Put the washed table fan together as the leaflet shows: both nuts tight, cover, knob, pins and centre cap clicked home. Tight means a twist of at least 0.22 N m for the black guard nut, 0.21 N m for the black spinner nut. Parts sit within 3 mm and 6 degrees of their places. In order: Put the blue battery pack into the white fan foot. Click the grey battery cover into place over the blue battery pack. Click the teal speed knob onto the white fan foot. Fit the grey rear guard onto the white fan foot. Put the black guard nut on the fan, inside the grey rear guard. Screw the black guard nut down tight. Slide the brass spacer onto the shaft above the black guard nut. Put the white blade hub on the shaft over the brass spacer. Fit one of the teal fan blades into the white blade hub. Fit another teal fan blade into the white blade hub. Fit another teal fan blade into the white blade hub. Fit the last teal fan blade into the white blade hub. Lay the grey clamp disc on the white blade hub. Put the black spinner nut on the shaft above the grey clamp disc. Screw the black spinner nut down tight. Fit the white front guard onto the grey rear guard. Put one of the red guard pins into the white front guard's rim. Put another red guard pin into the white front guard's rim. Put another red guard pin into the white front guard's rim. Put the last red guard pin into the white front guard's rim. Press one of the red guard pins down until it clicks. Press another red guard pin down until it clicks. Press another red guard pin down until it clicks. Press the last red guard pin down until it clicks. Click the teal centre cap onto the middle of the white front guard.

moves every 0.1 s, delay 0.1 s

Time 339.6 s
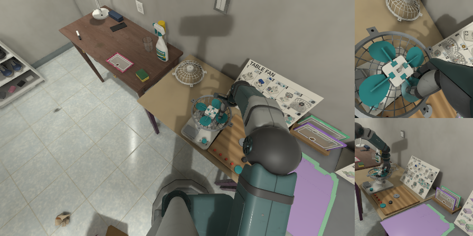C565 R561679336478584451533554578005t515534624i521557625m505551625e549573265 E590565

hold
R500500500
hold
hold
Rt500508498i500497499m500494497
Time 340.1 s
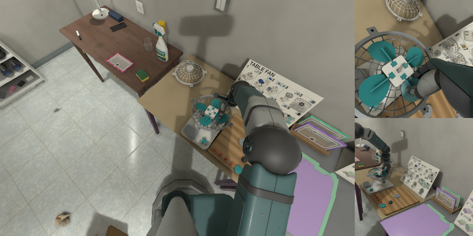C565 R561679336478584451533554578005t515534624i521557625m505551625e549573265 E590565

Rt500503499i500499499m500498498
Rt500499500i500501500m500501500
Rt500497500i500503500m500503500
Rt500495500i500505500m500505500
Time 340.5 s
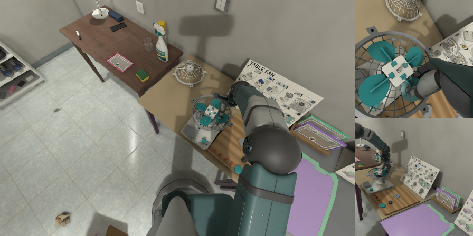C565 R561679336478584451533554578007t515533624i521558625m505552625e549573265 E590565

Rt500486500i500514500m500518500
Rt500490500i500512500
Rt500495500m499513500
hold
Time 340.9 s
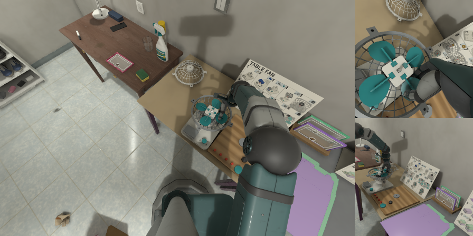C565 R561679337478584451533554578033t515522624i521570625m505569625e549573265 E590565

hold
hold
R502499504
R504498509
R506495513
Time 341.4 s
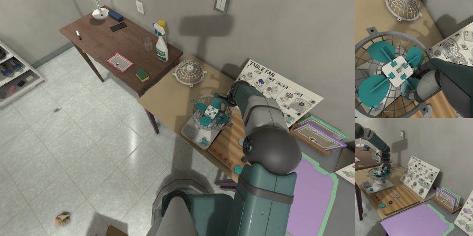C565 R561679337478584451533554578034t515523624i521571625m505572625e549573265 E590565

R507490514500501500500
R506482510
R503476505
R501476502
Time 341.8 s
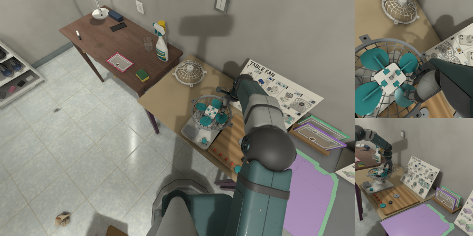C565 R563675342477584451533554577034t515523624i521571625m505572625e550576266 E590565

R500482500
R500491500
hold
hold
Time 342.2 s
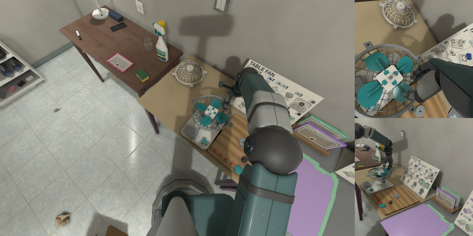C565 R564667343477584451533553578034t515523624i521571625m505572625e549573265 E590565

hold
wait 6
R501493499t500490500i500510500m500510500
R503488498501500500500t500483500i500517500m500517500
R512490491504501499500
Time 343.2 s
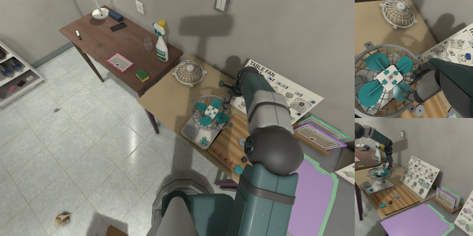C565 R564666343477584451533554578043t515518624i521576625m505577625e549573265 E590565

R522497484508502498500i500508500
R532508475512503496500
R538517469514503494500
R541523464515504493500
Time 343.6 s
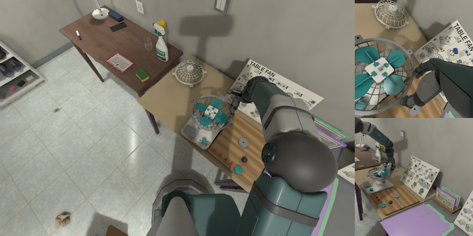C565 R574667335480591464538541583067t515506624i521588625m505588625e552563258 E590565

R543525460516504492500
R542526457516504490500
R539528457515504489500
R533536461513504490500
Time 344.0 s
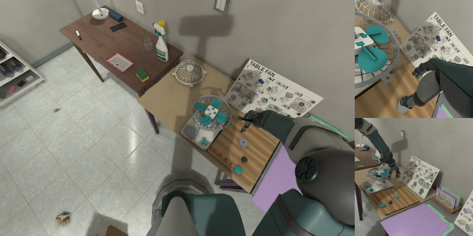C565 R592678320491599487547516587068t515505624i521588625m505589625e559555249 E590565

R527544467510504491500
R518547478507503494500
R509544488
R504533495501500498500
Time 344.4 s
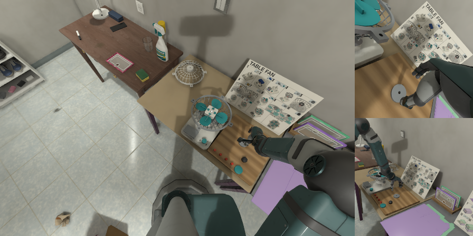C565 R601696308501600500552499585068t515505624i521588625m505589625e568562250 E590565

R502521498
R501509500
hold
hold
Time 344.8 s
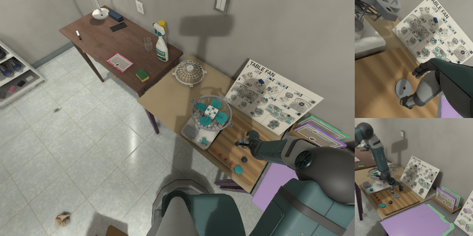C565 R602704308503600500552498585068t515505624i521588625m505589625e571570254 E590565

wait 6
R500504499
R499508499
R499514500
R499518500
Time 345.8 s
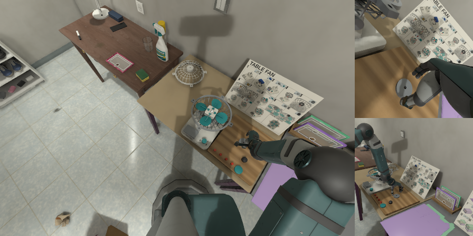C565 R602705308503600500552498585068t515505624i521588625m505589625e572571254 E590565

R499516500
R500511500
R500505500
hold
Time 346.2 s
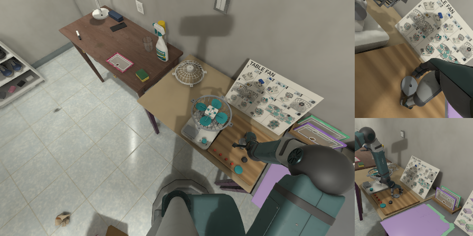C565 R602712308503600500552498585068t515505624i521588625m505588625e573576256 E590565

hold
Rt500507500i500494500m500495500
hold
Ri500494500m500495500
Ri500494500m500495500
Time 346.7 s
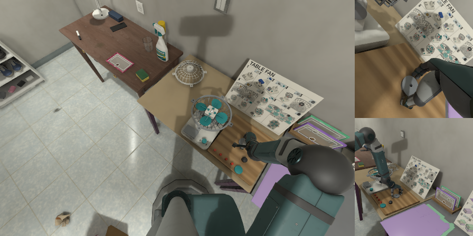C565 R602712308502600500552499585065t515506624i521585625m505586625e573576256 E590565

Rt500506500m500495500
Ri500495500m500495500
Rt500507500i500495500m500496500
Ri500495500m500496500
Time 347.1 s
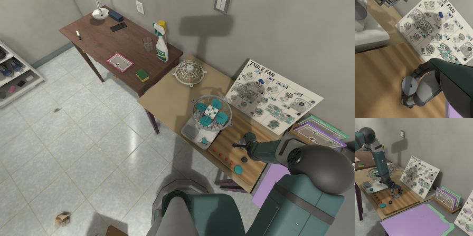C565 R602712308502600500552499585055t515508624i521578625m505579625e573576256 E590565

Ri500496500m500496500
Rt500502500i500501500m500496500
Rm500499500
Rt500506500i500498500
Rt501511500i500495500m500499500
Rt501512500i500494500
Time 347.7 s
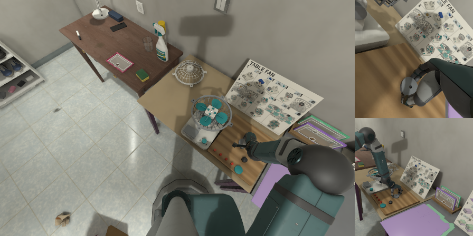C565 R602712308502600500552499585051t515509624i521575625m505576625e573576256 E590565

Rt501512499i500494499m500497499
R500501500t501512499m500496499
R500499500i500493499
R500497500
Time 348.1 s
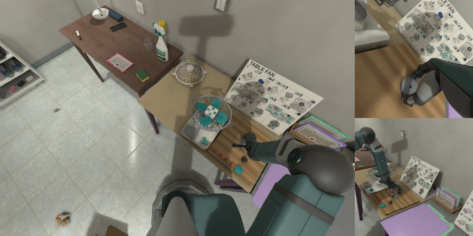C565 R602712308502600500552499585048t515511624i521574625m504575625e573576256 E590565

R500493500
R500488499
R500480499
R500469500
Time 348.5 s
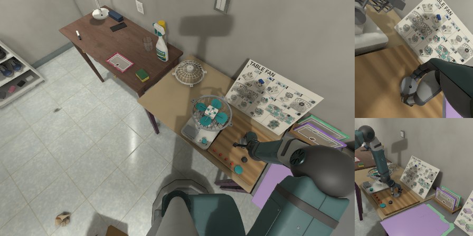C565 R602708308503600500552498585048t515512624i521574626m504575625e572574255 E590565

R499457501
R497447503500500500500
R490446509500498500500
R480451519500494500500
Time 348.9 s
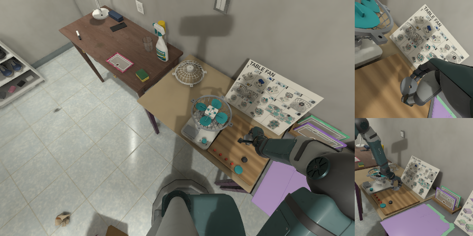C565 R601689309503600501551498586048t515512624i521574626m504575625e568560249 E590565

R470461528500492500500
R462473534500490500500
R456480536500489500500
R452483536500489500500
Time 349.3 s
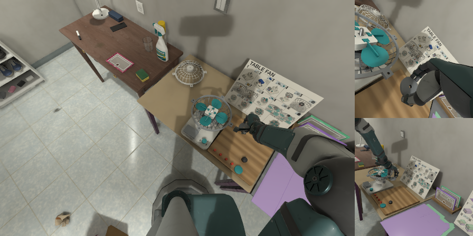C565 R588674321503600501540498592048t515512624i521574626m504575625e558550245 E590565

R450484534500489501500
R448485531500489500500
R449485528500489500500
R451486524500490500500
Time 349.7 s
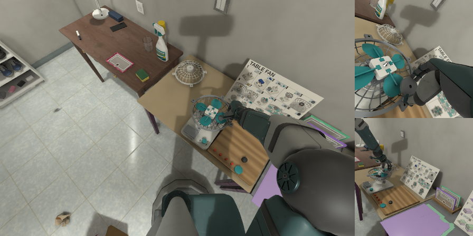C565 R567667334503600501524498597048t515512624i521574626m504575625e548549248 E590565

R456491519500492501500
R464500515500494501500
R475507510501495500500
R487512505
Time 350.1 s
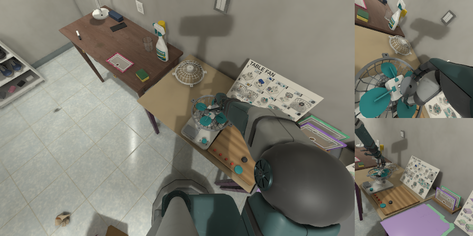C565 R551665342502600501513499599048t515512624i521574626m504575625e541550250 E590565

R494510501
hold
hold
hold
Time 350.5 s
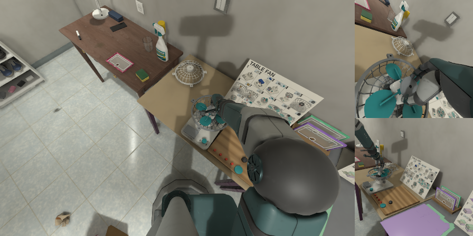C565 R549668343502600502512498599048t515512624i521574626m504575625e539552252 E590565

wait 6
R501502503499500500500
R501505505
R501509504
R501511501
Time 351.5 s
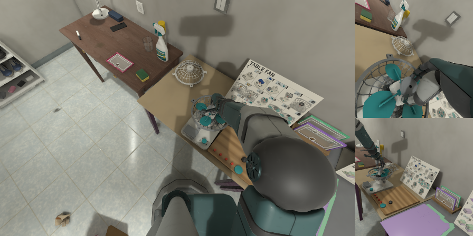C565 R549669344502600501512498599048t515512624i521574626m504575625e540553254 E590565

R500511500
R500509500
R500505500
hold
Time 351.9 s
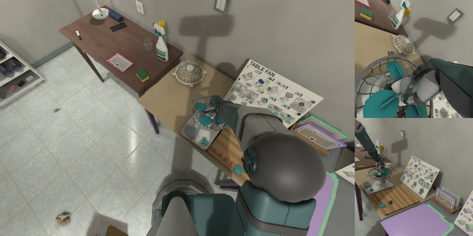C565 R549674344502600501512499599048t516511624i522574626m504575625e540556256 E590565

R500501500
Rt499511500i499493499
hold
Rt499509500i499495499m500498500
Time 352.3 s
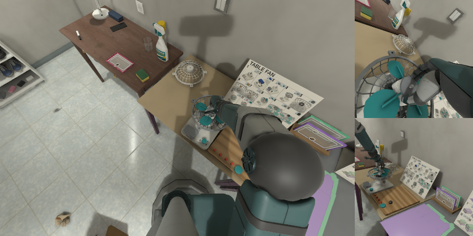C565 R549674344502600501512498599048t515511624i521574626m504575625e540556256 E590565

Rt500503500i500498500m500499500
R501501500t501499500i501501500m500501500
Rt501497500i501503500m500503500
Rt500495500i500506500m500506500
Rt500493499i499514499m500510500
Rt500493499i499515499
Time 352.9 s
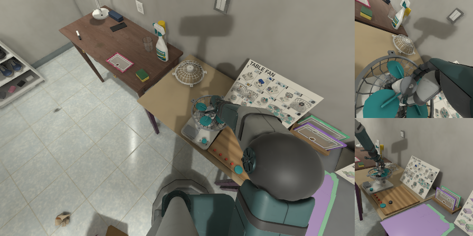C565 R549674344502600501512498599054t516508625i522576626m504578625e540556256 E590565

Rt500497499i499512499
R500498500t500503500i500502500m500502500
R500493500i500497500
R500488500t500504501i500496501
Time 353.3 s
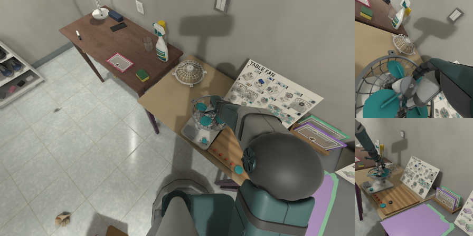C565 R549674344502600501512498599070t515503624i521590625m504586625e540556256 E590565

R500486499
R500486500
R500491500
R500497500
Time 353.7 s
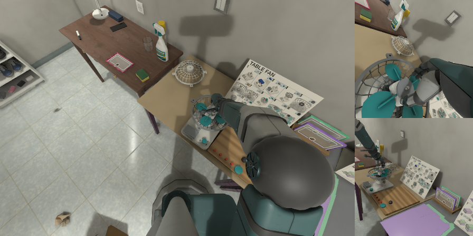C565 R549669344502600501512498599064t515507625i521587626m504586625e540553253 E590565

hold
hold
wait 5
R505500496500501500500t500509500i500491500m500495500
R511501492500502500500
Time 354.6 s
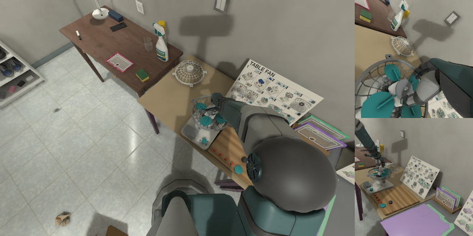C565 R549668344502600501512498599064t515507625i521586626m504586625e540553253 E590565

R521503485500504500500t500503500i500496500m500495500
R530505477500507500500t500503500i500497500m500495500
R538506468500509500500i500497500m500499500
R543507462499510500500t500510499i500492499m500498500
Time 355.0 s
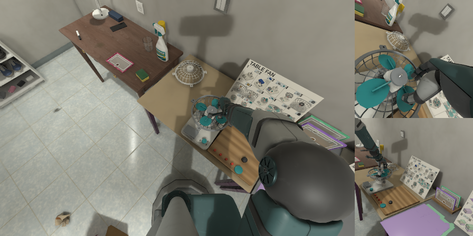C565 R557669338502600501518498598051t515514625i521579626m504580625e543551251 E590565

R544508458499510500500t500502500i500498500
R543509456499511500500t500499500i500502500m500498500
R542508453500511500500
R540508451499511500500
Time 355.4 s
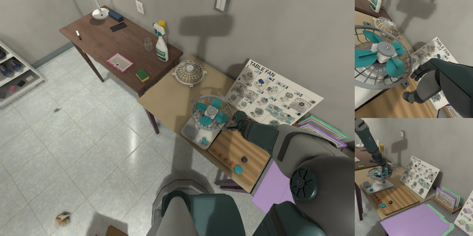C565 R577673319502600501535499594044t515518625i521576626m504578625e551548245 E590565

R537508449499511500500
R534510448499511500500
R530514447499511500500
R527519448499511500500
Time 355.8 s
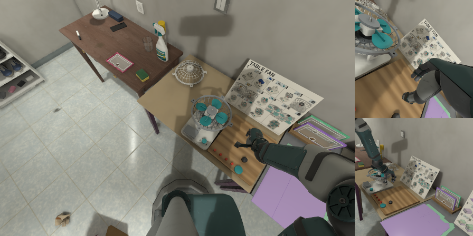C565 R591677297502600500550500587046t515516625i521577626m504577625e558545239 E590565

R520533458500509500500
R514546471500506500500
R508549484499503500500
R504543493
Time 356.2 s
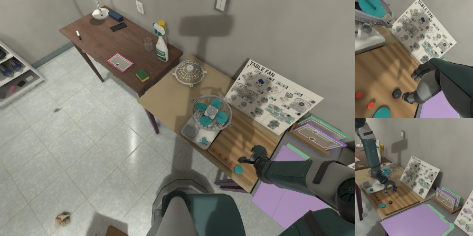C565 R598692282501600499560500580046t515516625i521577626m504577625e568552240 E590565

R501531497
R500519499
R501509500
hold
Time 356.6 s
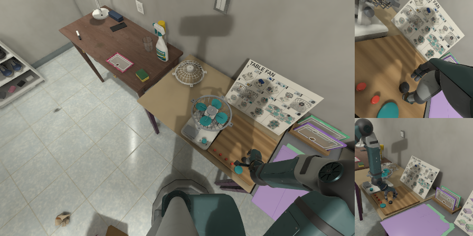C565 R598704281501600499560500580046t515516625i521577626m504577625e575564246 E590565

hold
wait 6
R499503500
R499507501
R500512502
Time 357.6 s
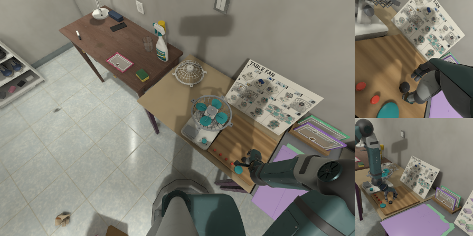C565 R598705281501600499560500580046t515516625i521577626m504577625e575565247 E590565

R500516502
R500514500
R500509500501500499500
R500504500
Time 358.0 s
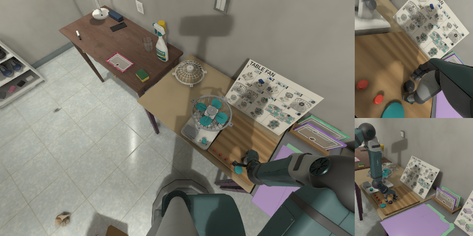C565 R598711282501600498560500580046t515516625i521577626m504577625e577570250 E590565

hold
hold
Rt500505500i500495500m500495500
hold
Rt500505500i500495500m500495500
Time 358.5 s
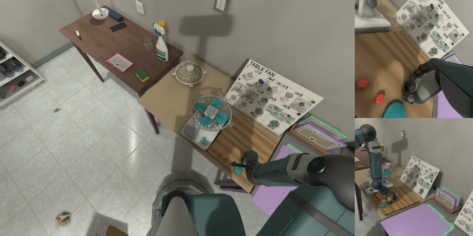C565 R598712282502600499560499580045t515517625i521577626m504576625e577571250 E590565

Rt500505500i500494500m500495500
Rt500505500i500494500m500495500
Rt500505500i500494500m500495500
Rt500505500i500494500m500495500
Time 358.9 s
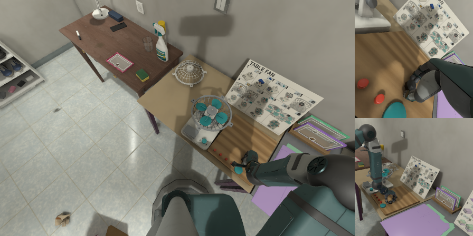C565 R598712282502600499560499580032t515522625i521569626m504569625e578571250 E590565

Rt500506500i500494500m500495500
Rt500501499i500499499m500495500
R500501500t500503499i500497499m499500500
Rt500508498i500495498m500499499
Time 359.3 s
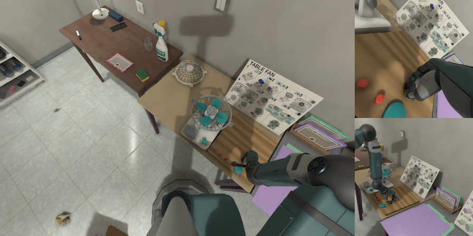C565 R598711282502600499560499580026t515524625i521565626m504564626e577571250 E590565

Rt501514497i500492498m500498498
Rt501517496i500490497m500496498
hold
R500500500
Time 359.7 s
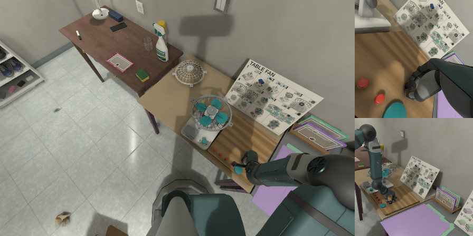C565 R598712282502600499560499580023t515526624i521564625m504565625e578571250 E590565

R500499500
R500497500t501514497
R500495500
R500492500
R500487500
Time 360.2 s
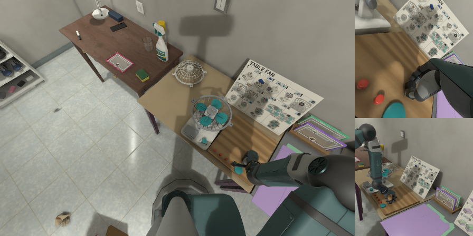C565 R598711282502600499560499580023t515526624i521564625m504565625e577570250 E590565

R500477500
R500464500
R497453506499498500500
R493447517499496500500
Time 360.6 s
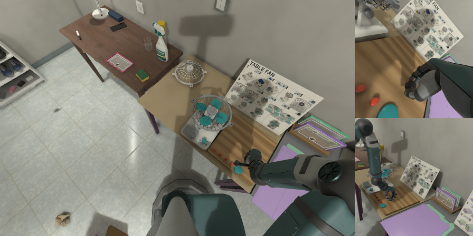C565 R598701282502600500560499580023t515526624i521564625m504565625e574561245 E590565

R486451531500493500500
R479463544500490500500
R473473552500488500500
R468479554500488501500
